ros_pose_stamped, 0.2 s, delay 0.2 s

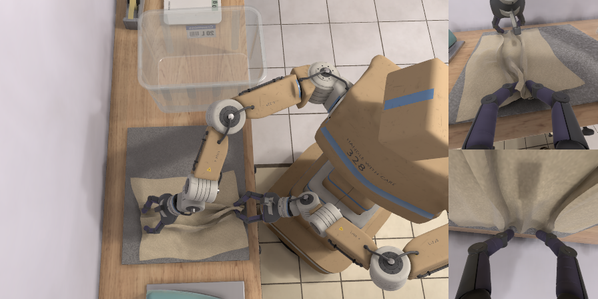R 635 -427 36, 55 -41 -72, 58 81 -2, 37, tips 0 -24 146, 0 30 148. L 416 -238 40, 55 -69 -47, -78 -62 -1, 0, tips 0 11 145, 0 -6 143. Camera 623 -108 1328, -24 -22 -95, -68 73 0
right_pose: {position: {x: 0.6348, y: -0.4272, z: 0.0363}, orientation: {x: 0.281, y: 0.885, z: -0.122, w: 0.351}}
right_gripper: {position: 0.0374}
right_thumb: {thumb_x: 0.0000, thumb_y: -0.0240, thumb_z: 0.1461}
right_index: {index_x: 0.0000, index_y: 0.0300, index_z: 0.1481}
left_pose: {position: {x: 0.4163, y: -0.2381, z: 0.0398}, orientation: {x: 0.771, y: -0.374, z: 0.465, w: 0.221}}
left_gripper: {position: 0.0000}
left_thumb: {thumb_x: 0.0000, thumb_y: 0.0106, thumb_z: 0.1448}
left_index: {index_x: 0.0000, index_y: -0.0060, index_z: 0.1434}

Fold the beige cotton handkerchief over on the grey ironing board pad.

right_pose: {position: {x: 0.6383, y: -0.4231, z: 0.0398}, orientation: {x: 0.289, y: 0.882, z: -0.125, w: 0.350}}
right_gripper: {position: 0.0395}
right_thumb: {thumb_x: 0.0000, thumb_y: -0.0277, thumb_z: 0.1462}
right_index: {index_x: 0.0000, index_y: 0.0272, index_z: 0.1461}
left_pose: {position: {x: 0.4162, y: -0.2382, z: 0.0396}, orientation: {x: 0.771, y: -0.374, z: 0.465, w: 0.221}}
left_thumb: {thumb_x: 0.0000, thumb_y: -0.0017, thumb_z: 0.1391}
left_index: {index_x: 0.0000, index_y: 0.0085, index_z: 0.1366}
